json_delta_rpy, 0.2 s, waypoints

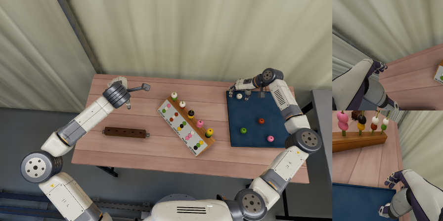R 569 -470 89, -15 2 -99, 63 77 -8, 54, tips 15 13 125, 24 81 125, 6 81 125, -10 41 66, -22 39 59. L 615 91 306, 0 0 -100, -100 0 0, 96, tips 15 12 123, 21 -106 124, 4 -106 125, -13 -107 122, -28 -104 102. Base. Camera 128 25 1151, 40 -9 -91, -25 -97 -2

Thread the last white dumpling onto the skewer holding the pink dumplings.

{"right": {"position": {"x": 33.1, "y": -38.5, "z": -27.8}, "rotation": {"roll": -0.5, "pitch": 0.0, "yaw": -0.7}, "thumb": {"thumb_x": 0.0, "thumb_y": 0.1, "thumb_z": 0.0}, "index": {"index_x": -0.1, "index_y": 0.4, "index_z": 0.0}, "middle": {"middle_x": 0.0, "middle_y": 0.8, "middle_z": 0.0}, "ring": {"ring_x": 0.0, "ring_y": 0.1, "ring_z": -0.6}, "little": {"little_x": 0.3, "little_y": 0.0, "little_z": 0.0}}, "left": {"position": {"x": -0.1, "y": -1.2, "z": 0.0}}, "base": {"forward": -0.3, "left": -0.6, "turn_left": 0.0}}
